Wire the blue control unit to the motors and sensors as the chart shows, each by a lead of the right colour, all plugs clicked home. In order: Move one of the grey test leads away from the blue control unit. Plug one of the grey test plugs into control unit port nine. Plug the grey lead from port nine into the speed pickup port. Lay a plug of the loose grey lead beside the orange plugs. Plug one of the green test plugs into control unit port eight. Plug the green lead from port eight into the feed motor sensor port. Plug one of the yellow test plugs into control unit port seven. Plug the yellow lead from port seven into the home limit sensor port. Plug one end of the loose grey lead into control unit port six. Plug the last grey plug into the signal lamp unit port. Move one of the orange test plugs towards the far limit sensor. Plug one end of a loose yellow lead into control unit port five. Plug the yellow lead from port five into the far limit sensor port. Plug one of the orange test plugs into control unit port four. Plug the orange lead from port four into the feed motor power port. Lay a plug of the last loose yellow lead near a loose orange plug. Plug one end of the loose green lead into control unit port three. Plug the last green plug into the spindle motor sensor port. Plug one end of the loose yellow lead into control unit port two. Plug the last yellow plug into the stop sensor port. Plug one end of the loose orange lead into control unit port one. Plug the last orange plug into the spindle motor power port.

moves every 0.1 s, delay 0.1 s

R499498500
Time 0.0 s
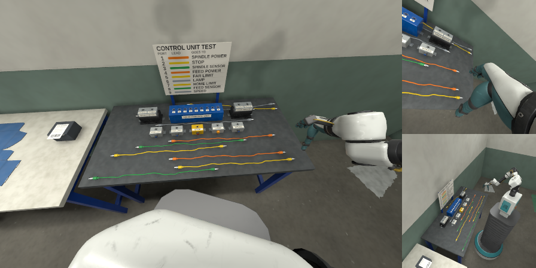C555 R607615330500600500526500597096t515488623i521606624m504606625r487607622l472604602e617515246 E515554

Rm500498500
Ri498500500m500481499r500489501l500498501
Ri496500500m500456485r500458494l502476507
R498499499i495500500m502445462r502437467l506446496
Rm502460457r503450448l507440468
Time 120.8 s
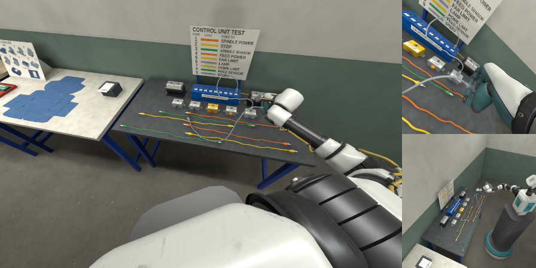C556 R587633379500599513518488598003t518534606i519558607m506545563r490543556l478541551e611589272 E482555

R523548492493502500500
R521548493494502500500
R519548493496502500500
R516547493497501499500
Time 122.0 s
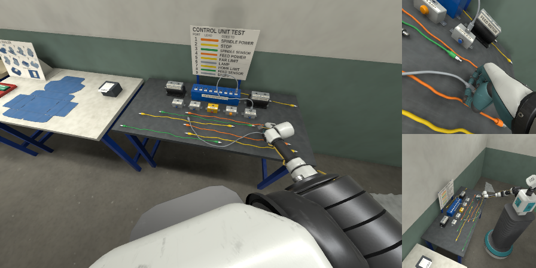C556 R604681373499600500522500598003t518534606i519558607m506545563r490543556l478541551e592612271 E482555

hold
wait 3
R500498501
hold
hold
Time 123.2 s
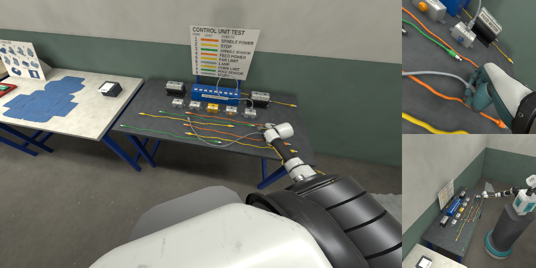C556 R605681374500600501522500598003t517534606i519558607m506545563r490543556l478541551e591612272 E482555

Rt501496501i499502500
Rt501495500i500504499
Rt500491499i499509499m500499505r500500503l500500503
Rt499493500m500498507r500499504l500499503
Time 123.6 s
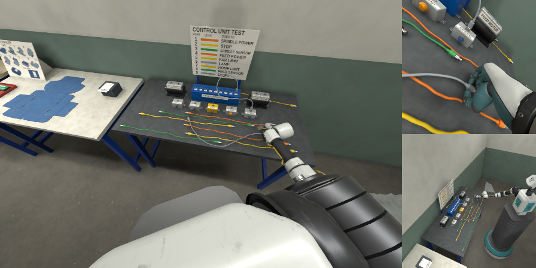C556 R605681374500600501522500598010t518529606i518562607m506545563r490543556l478541551e591612272 E482555

Rt499497500i499505500m500498508r500498507l501498506
R499497499m500500506r500499504l500499504
R499491499t500501500m500500504r500501503
R499484500t500501500r500500502l500500502
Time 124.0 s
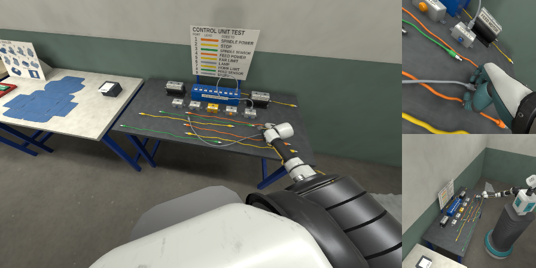C556 R605681373500600501522500598017t517525606i517569607m506543572r490541563l478540557e592611271 E482555

R499479500m500500501
R499476499
R499477499r500499501l501500501
R499481500r500499501
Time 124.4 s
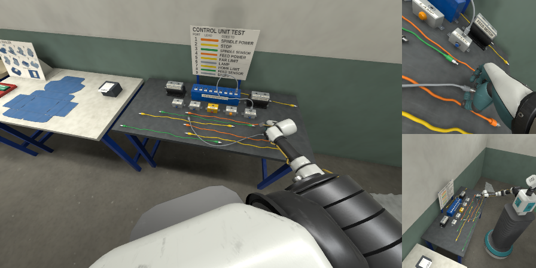C556 R605672373500600501522499598016t517525606i517569607m506543574r490541564l478539558e598606270 E482555

R499488500r500499501
Rr500500501
hold
hold
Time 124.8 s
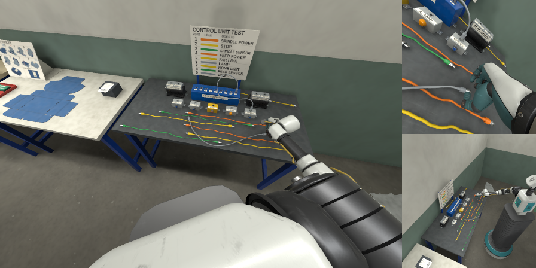C556 R605669373500600501522500598016t517525606i517569607m506543574r490540566l479540559e600605270 E482555

R500496501500497497500t500502500i500498500
R501494501499493494500t501510497i502491497m500500498r500500498l500500499
R502492502499490491500t500503499i500497499m500500501r499500500l500499500
R502492503499489489500t501510496i501491496m500500498r500500498l500500499
R501494503499489489500t500498501i500499501m500500501r500500501l500500501
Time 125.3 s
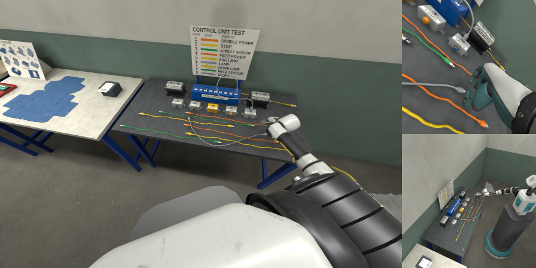C556 R606667374509600500511499599007t517531605i518564606m506543573r490540565l479539559e600604271 E482555

R500498502499490491500t501505499i501493499m500500498r500501498l500500499
R500505501499494494500t500494503i499505503m500500502r500500501l500500501
R500511500500497497500
R500514499
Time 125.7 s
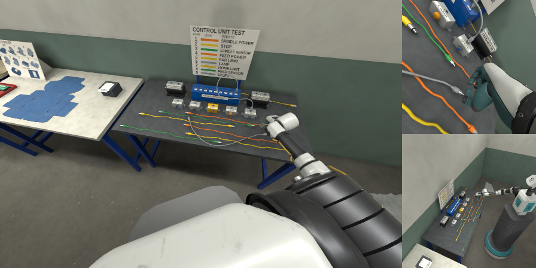C556 R607667375520598500500500600003t518534605i519559606m506543572r490541564l478539559e598606271 E482555

R500511499r500500501
R499506500
hold
hold
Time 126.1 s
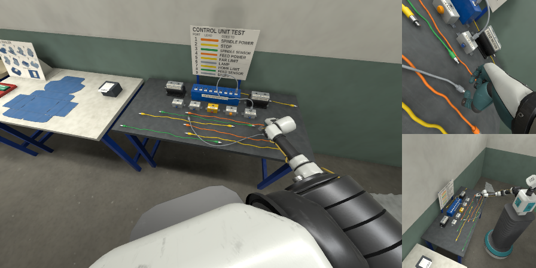C556 R607672375521598500499500600011t518529607i518565608m506543574r490540566l478539560e595609272 E482555

R499498499
hold
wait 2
R498505499499499500500
R498511498
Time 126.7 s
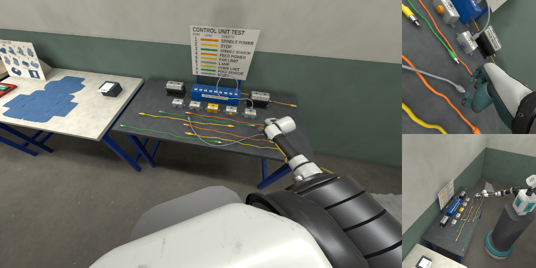C556 R607672375521598501499500600011t518529607i518565608m506543574r490540566l478539560e595609272 E482555

R498514498
R498514499500499499500
R498512499
R498510499
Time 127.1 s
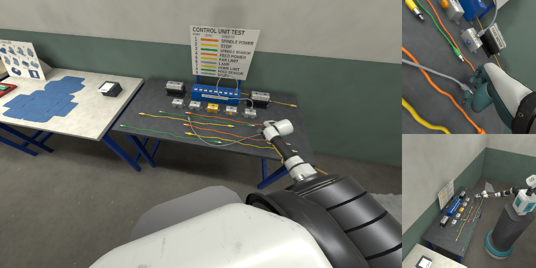C556 R607679375521598500497501600011t518529607i518565608m506543574r490540566l478539560e590612273 E482555

R500507499
R499504500
R499501500
hold
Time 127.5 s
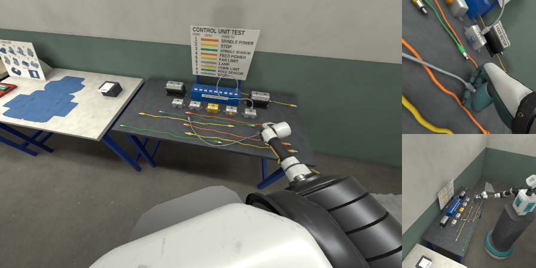C556 R607682375521598500497501600011t518529607i518565608m506543574r490540566l478539560e588613273 E482555

hold
Rt500505500i501495500
hold
hold
Rt500501500i500498500
